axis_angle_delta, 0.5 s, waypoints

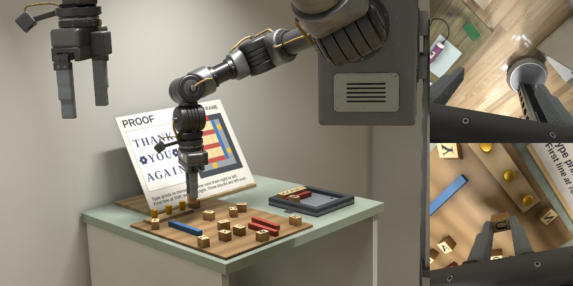R 546 -328 81, 1 0 -100, 52 -86 1, 27. L 462 470 456, 0 0 -100, 0 -100 0, 110. Camera -31 1496 621, 26 -94 -21, -97 -26 -4

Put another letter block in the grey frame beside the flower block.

right position: -17.4 -10.3 0.5; rotation: -0.01 0.00 1.00 16.5; gripper: 0.0
left position: 0.0 -0.1 0.1; rotation: 0.63 -0.72 -0.31 0.1
